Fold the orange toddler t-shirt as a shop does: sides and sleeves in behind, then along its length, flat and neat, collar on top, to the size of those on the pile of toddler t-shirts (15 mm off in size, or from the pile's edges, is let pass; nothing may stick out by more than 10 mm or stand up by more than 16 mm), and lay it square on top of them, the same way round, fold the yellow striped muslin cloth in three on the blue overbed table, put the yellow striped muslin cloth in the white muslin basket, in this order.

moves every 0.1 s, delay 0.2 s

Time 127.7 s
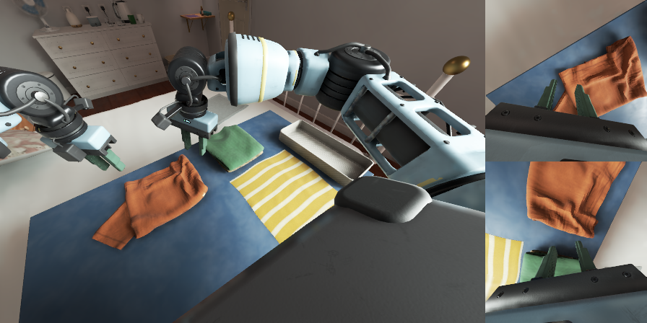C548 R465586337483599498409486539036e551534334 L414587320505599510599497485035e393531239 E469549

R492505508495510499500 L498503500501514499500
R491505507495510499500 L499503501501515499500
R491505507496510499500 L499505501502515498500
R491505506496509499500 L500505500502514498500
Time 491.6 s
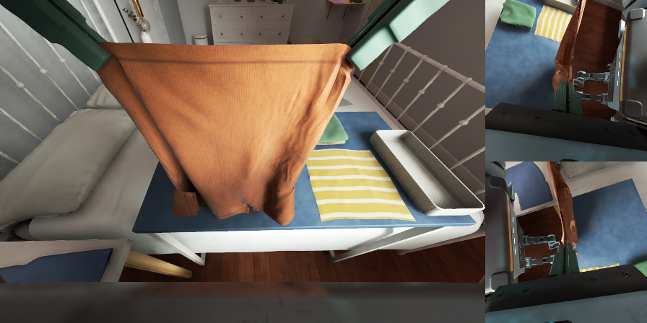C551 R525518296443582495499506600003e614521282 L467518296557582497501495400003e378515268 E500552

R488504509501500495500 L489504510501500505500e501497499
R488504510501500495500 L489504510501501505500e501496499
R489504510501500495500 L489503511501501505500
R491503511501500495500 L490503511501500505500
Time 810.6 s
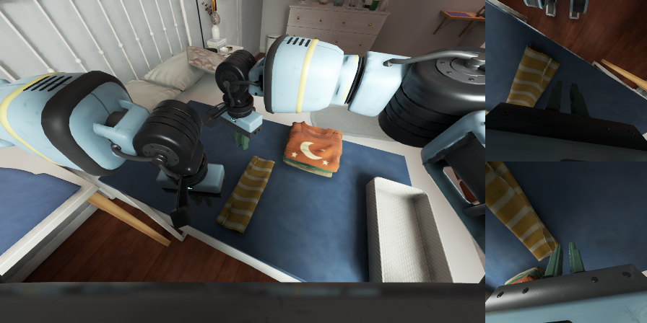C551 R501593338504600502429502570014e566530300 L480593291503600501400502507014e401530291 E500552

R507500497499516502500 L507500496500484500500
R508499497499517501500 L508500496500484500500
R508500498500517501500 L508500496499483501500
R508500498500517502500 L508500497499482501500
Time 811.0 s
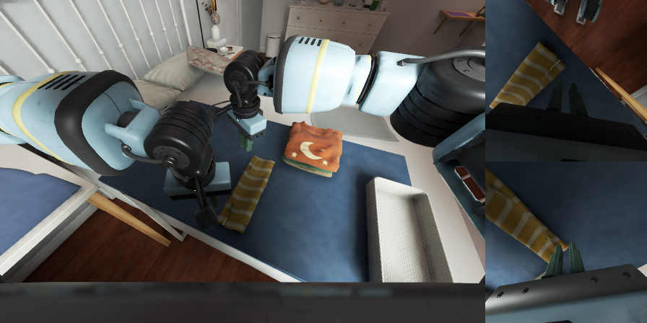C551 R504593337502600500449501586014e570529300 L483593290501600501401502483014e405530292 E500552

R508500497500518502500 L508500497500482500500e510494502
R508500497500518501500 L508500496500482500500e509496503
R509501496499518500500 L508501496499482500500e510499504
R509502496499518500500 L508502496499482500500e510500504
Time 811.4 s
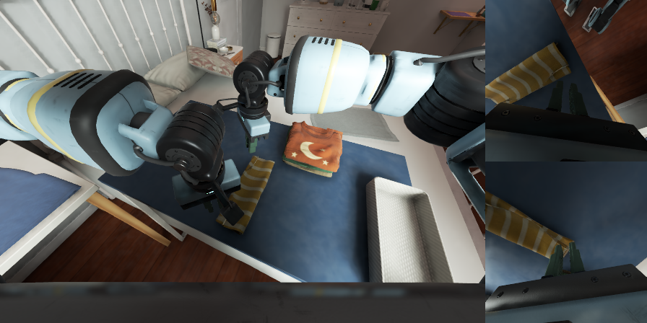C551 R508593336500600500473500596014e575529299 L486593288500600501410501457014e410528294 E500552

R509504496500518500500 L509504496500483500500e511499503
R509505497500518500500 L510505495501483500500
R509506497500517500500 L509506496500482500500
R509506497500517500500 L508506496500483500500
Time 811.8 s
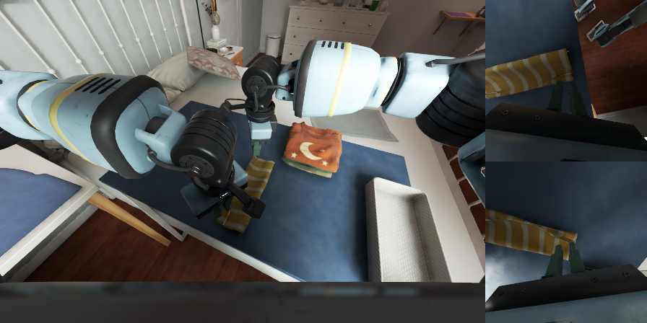C551 R512595334500600500501500600014e579529299 L490595287500600500425500434014e414529295 E500552

R507507497500517500500 L507507497500483500500
R506507498500517500500 L507507497500484500500
R505507498500516500500 L505507498500484500500
R503507499500514500500 L503507499500485500500
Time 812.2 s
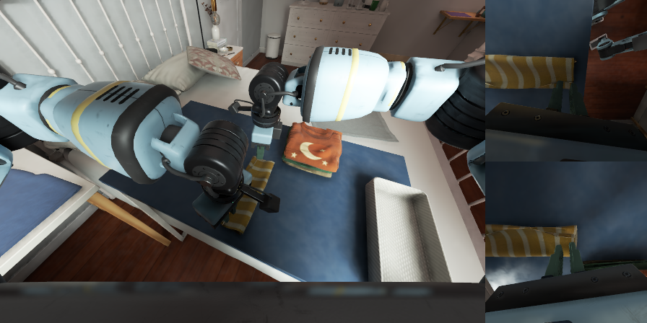C551 R515598333500600500526500596014e582530298 L494598285500600500444500417014e418530297 E500552

R501507499500510500500 L501507499500490500500
R500506500500506500500 L500506500501495500500
R500506500 L500506500501498500500
R500507500 L500506500
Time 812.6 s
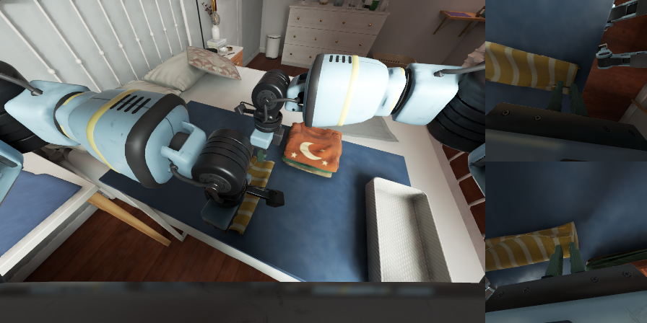C551 R516601333500600500541500591014e583531298 L494601285500600500458500409014e419532297 E500552

R500507500 L500507500
R500507500 L500507500
R500506500 L500506500
R500505500 L500505500
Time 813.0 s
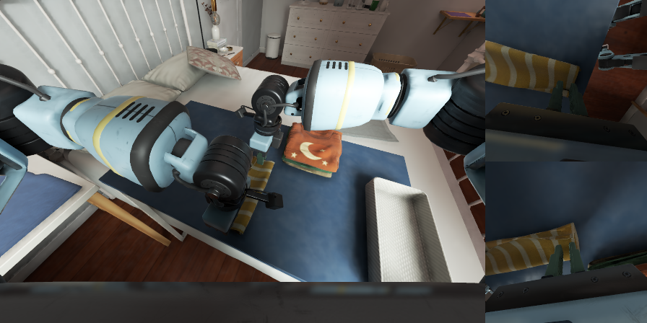C551 R516604333500600500542500591014e583533298 L494604285500600500458500409014e420534298 E500552

R500503500 L500503500
hold
hold
R498500501 L499500501
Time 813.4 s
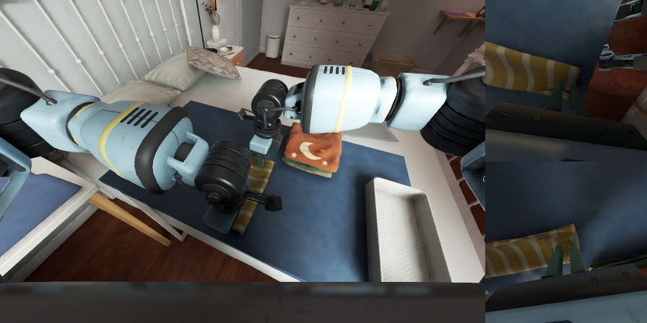C551 R516605333500600500542500591014e583533298 L494605285500600500458500409014e420534298 E500552

R497500502 L497500502
R496500502 L495500503
R495500502e492497502 L494500502499499500500
R494500502 L494500502e494496498
R493500503 L494501503e494495498
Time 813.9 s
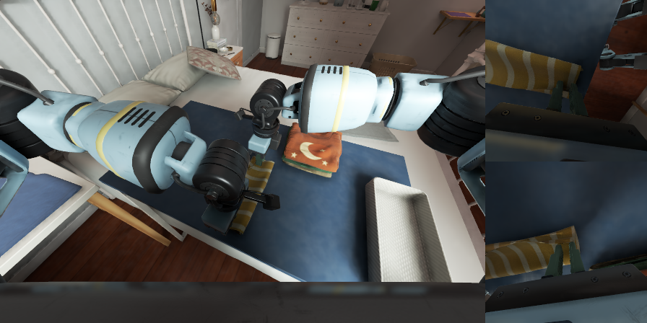C551 R515605333500600500542500591014e581533299 L493605286500600500458500409014e418535297 E500552

R493501503 L494501504e493498498
R494504502 L493504503
R495502503 L494503503
R495502502 L495503502
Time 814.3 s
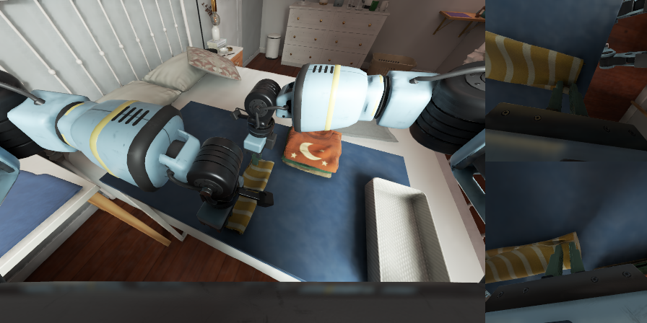C551 R512606335500600500542500591014e578533299 L490606287500600499459499409014e415534296 E500552

R496503501 L497503501
R498504501 L498503501
hold
L500501500
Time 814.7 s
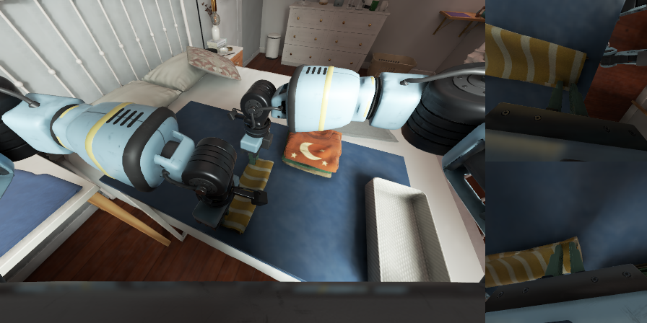C551 R510607335500600500541500591014e576534300 L488607288500600499459499409014e413535296 E500552

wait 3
R500501500
R500502500 L500501500
R500503500 L500502500
R500503500 L500502500
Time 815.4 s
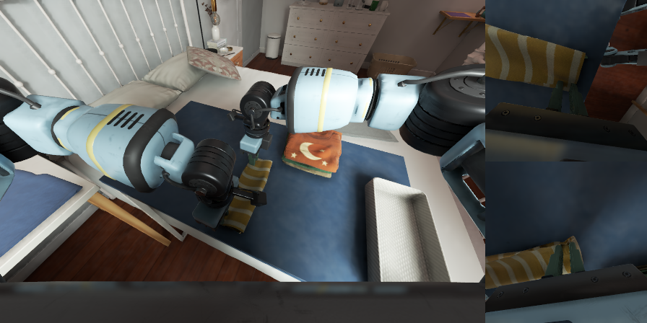C551 R510608335500600500541500591014e576534300 L488608288500600499459499409014e413535296 E500552

R500502500 L500502500
R500502500 L500502500
R500502500 L500502500
R500502500 L500502500
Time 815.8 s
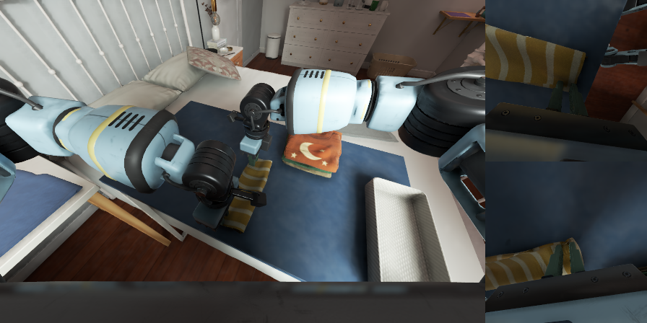C551 R510609335500600500542500591014e576535300 L488609288500600499459499409014e413536296 E500552

hold
hold
R500498500 L500498500
R500494500 L500494500
R500489501 L500490501
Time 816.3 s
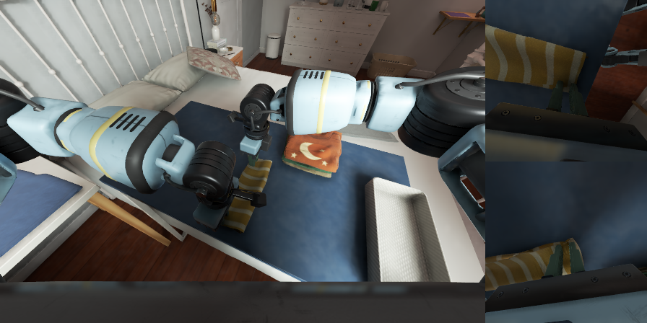C551 R510609335500600500541500591014e576535300 L488609288500600499459499409014e413536296 E500552

R500486500 L500487500
R501486500 L500486499501500499500
R502487500499500500500 L501487499
R505488501498500500500 L503488497502500499500
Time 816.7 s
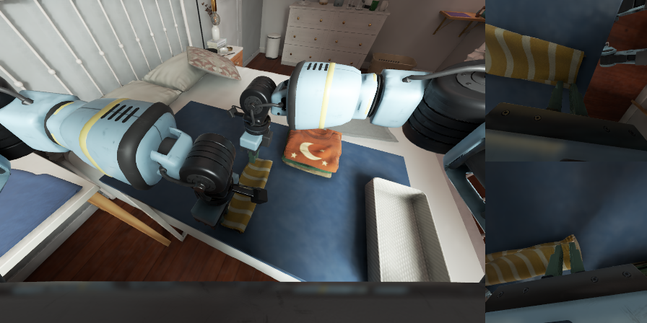C551 R510604335500600500541500591014e576532300 L488604288500600500459500409014e413533296 E500552

R508490501498500501500 L505490495
R510491500498500501500 L507492493502500500500
R511493499498500501500 L508493492502500499500
R511495500 L507495493502500499500
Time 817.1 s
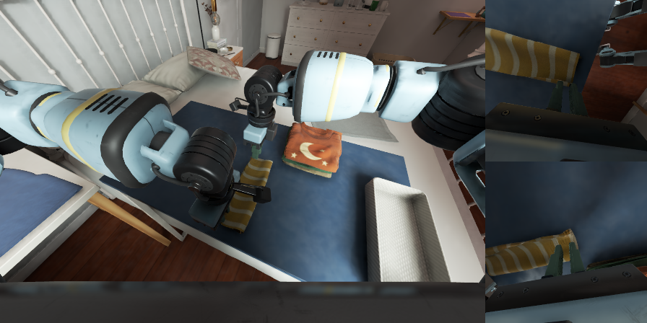C551 R513599336499600497541503591014e579530299 L490599286501600503459503409014e414530296 E500552

R509497500499500500500 L506497495
R505498500499500500500 L503498497
L501499499
hold
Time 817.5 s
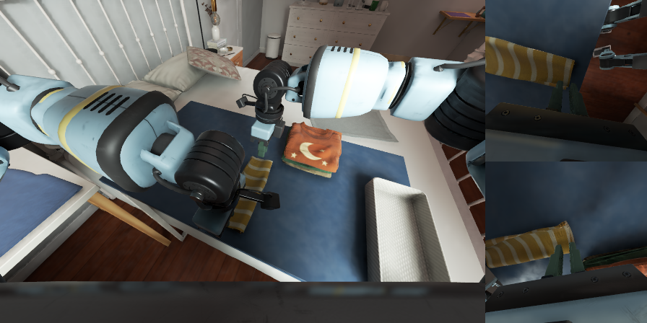C551 R517597336498600495542505591014e582530298 L493597283502600505459505409014e417529296 E500552

hold
R502501497500500500531 L504500501500500500540
R504501494 L508500503500500500540
R505501492501500500500 L511501504500500500540
R506501491 L513501505499500500540
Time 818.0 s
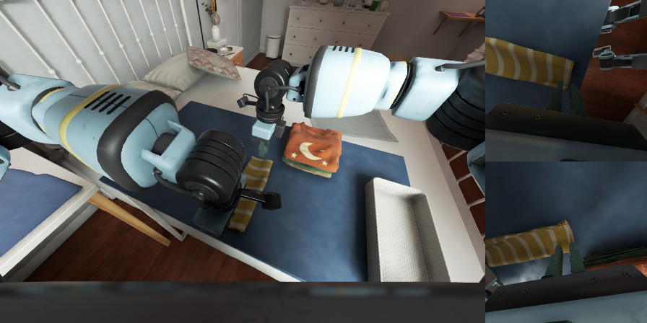C551 R517597335498600495542505591027e584530298 L494597284502600504459505409023e419529297 E500552

R506502490501500499500 L514502505
R506503490 L514503505499501501500
R506504491502500500500 L512504505499501501500
R505505492502500500500 L511504505499500500500
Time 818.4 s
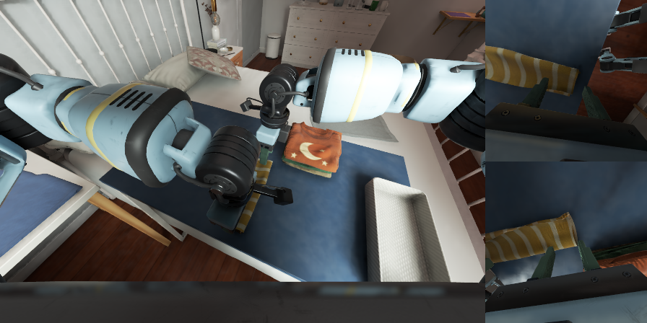C551 R520598331499600497541503591045e588529297 L499598286502600503459504409070e424530298 E500552

R503507494501500499500 L508505504499500500500
R501508496 L505506502499500500500
R500509498 L502508501
R500510499501500500500 L501510501499500501500
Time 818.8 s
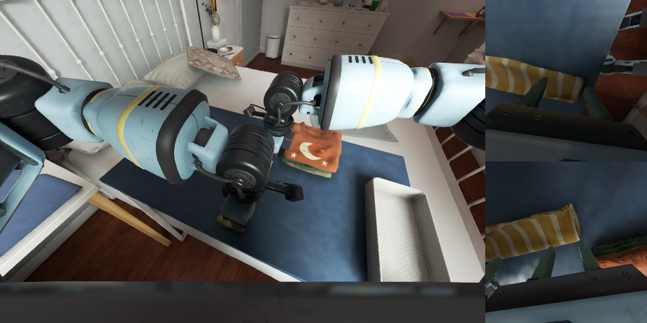C551 R522601328500600499541501591045e590530296 L504600288501600502458502409070e428532299 E500552

R500511499 L501512501
R500511499 L501513501
R500510500 L500511500e500504501
R500508500e498501500 L500509500e500502501
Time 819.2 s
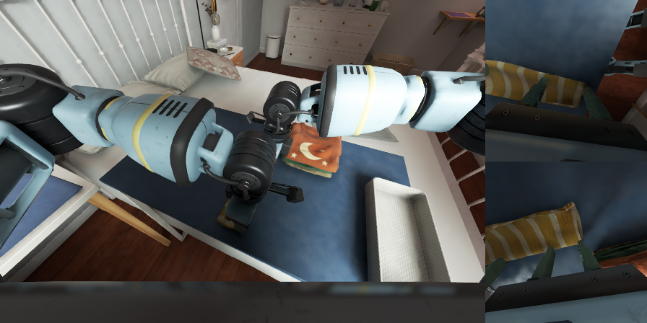C551 R522605327500600500541500591045e590532296 L504605288500600501458500409070e429535299 E500552

R500504500e498499501 Le501501500
hold
hold
hold
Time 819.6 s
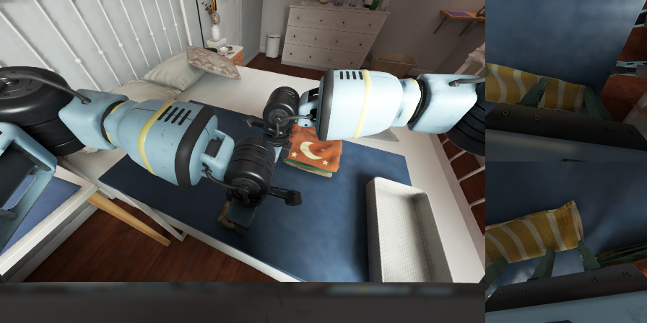C551 R522607327500600500541500591045e589532296 L504607288500600501458501409070e430535299 E500552

hold
R500501500 L500501500
R500502500
R500503500 L500502500
R500503500
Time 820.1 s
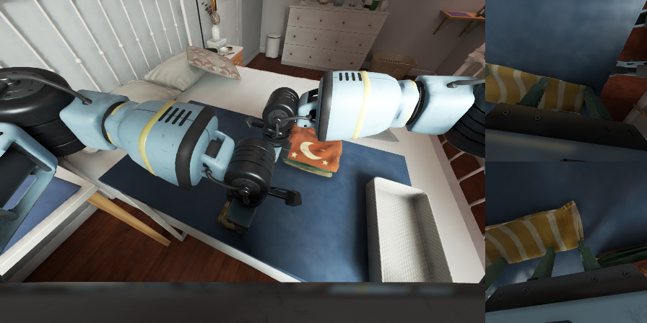C551 R522607327500600500541500591045e589532296 L504607288500600501458501409070e430535299 E500552

R500503500
R500503500 L500501500
hold
R500503500 L500501500
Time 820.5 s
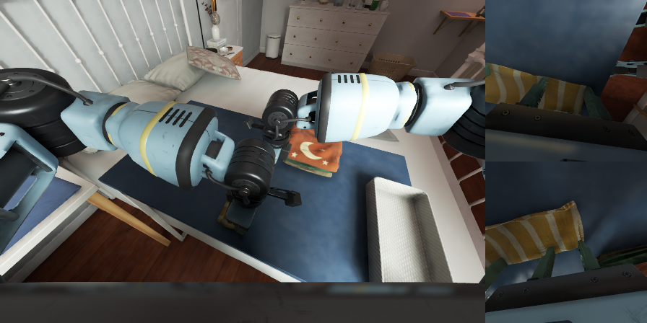C551 R521608327500600500541500591044e589533297 L504607288500600501458501409070e430536299 E500552

hold
hold
R501499500 L500497500
R501494500 L500493500
R501490500 L499489500499499500500
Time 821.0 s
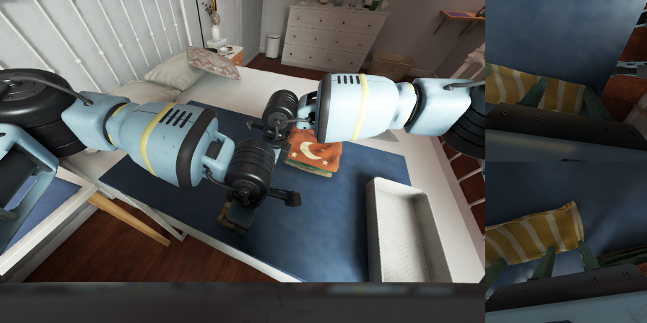C551 R522608327500600500541500591045e590533296 L504607288500600501458501409070e430535299 E500552

R500487500 L499487500
R500488500 L499489499500500500500
R500490501 L498492499501500500500
R499492504499500500500 L495493498501500499500
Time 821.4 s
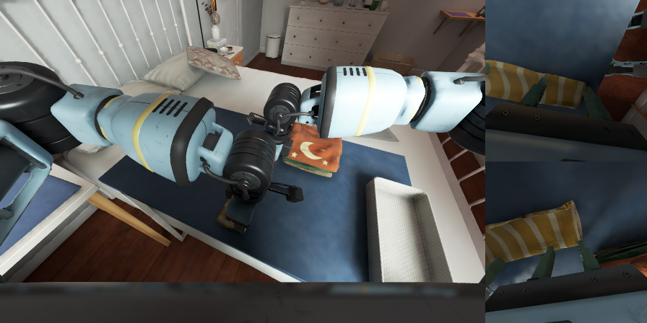C551 R522603327500600500541500591045e590530296 L504602288500600500459500409070e429533299 E500552

R498493506498500500500 L492494497502500499500
R496495508497500501500 L489496495502500499500
R494496511497500501500 L488497494502500499500
R494497513498500501500 L487497494502500499500
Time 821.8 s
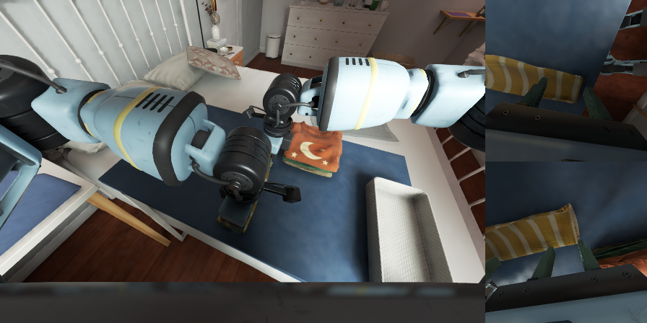C551 R521600329499600497541503591045e589530296 L501600286501600503459503409070e425531298 E500552

R494498512498500501500 L487498494502500499500
R495499510 L488499495
R495500508499500501500 L490500496501500500500
R497500505 L494500497
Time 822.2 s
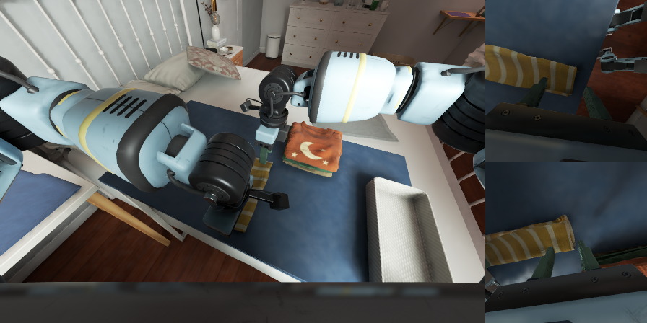C551 R518599334498600494541506591045e584531298 L495599284503600505459506409070e419530297 E500552

hold
hold
hold
R500501501500500500497 L501502501500500500497
R500503501 L501503501
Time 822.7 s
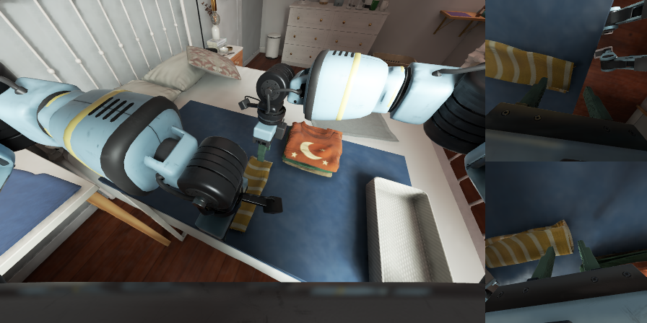C551 R518599336497600494541507591045e583532298 L494599283503600506459507409070e418530297 E500552

R500505501501500499500 L501505501500500500497
R500506501501500499497 L501506502
R499506500501500500500 L500507502499500501497
R500507500501500500497 L500507501
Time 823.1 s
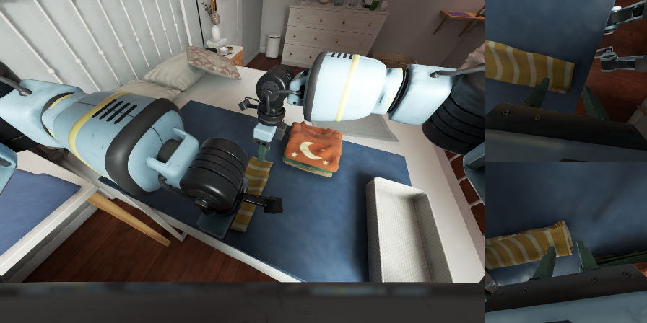C551 R518601336498600494541506591038e582532298 L494600283503600506459507409064e418531297 E500552

R501508501 L501508501500500500497
R500508501 L501508500e500503501
R500507500e499501500 L500508500500500500497e500501501
R500506499 L500507500
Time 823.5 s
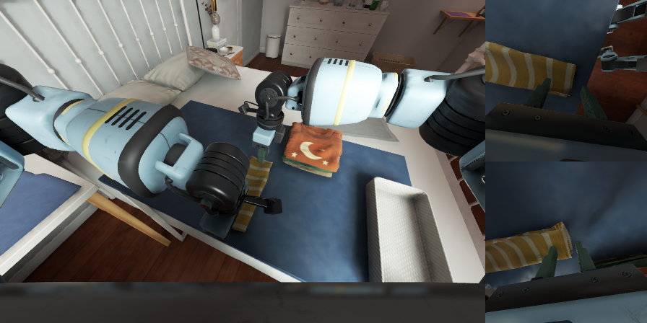C551 R518604336498600495541505591036e582534298 L494604284502600505459506409058e419533297 E500552

R500504500 L500506500500500500497
R500506500 L500505500
L500502500500500500497
hold
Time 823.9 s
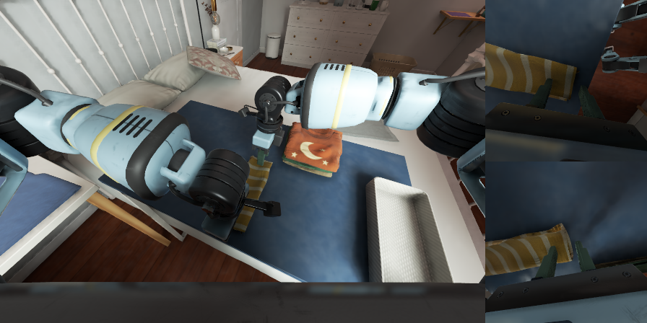C551 R518606336498600495541505591036e582535299 L494606284502600505459506409052e420534298 E500552

L500500500500500500497
hold
L500500500500500500497
hold
